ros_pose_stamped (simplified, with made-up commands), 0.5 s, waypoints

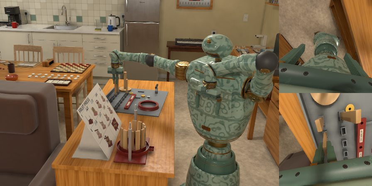R 165 -821 124, 0 0 -100, -54 84 0, 9. L 288 72 226, 0 0 -100, 0 -100 0, 110. Base. Camera 1534 828 832, -66 -67 -35, -72 70 2
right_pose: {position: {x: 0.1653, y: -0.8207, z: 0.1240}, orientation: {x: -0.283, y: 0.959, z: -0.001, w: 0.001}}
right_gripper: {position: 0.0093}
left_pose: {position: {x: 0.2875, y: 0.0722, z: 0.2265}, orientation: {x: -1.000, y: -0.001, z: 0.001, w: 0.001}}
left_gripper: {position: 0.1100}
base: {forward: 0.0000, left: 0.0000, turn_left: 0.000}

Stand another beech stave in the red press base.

right_pose: {position: {x: 0.1768, y: -0.7942, z: 0.1864}, orientation: {x: -0.282, y: 0.959, z: -0.001, w: 0.001}}
right_gripper: {position: 0.0003}
left_pose: {position: {x: 0.2876, y: 0.0724, z: 0.2264}, orientation: {x: -1.000, y: -0.001, z: 0.001, w: 0.001}}
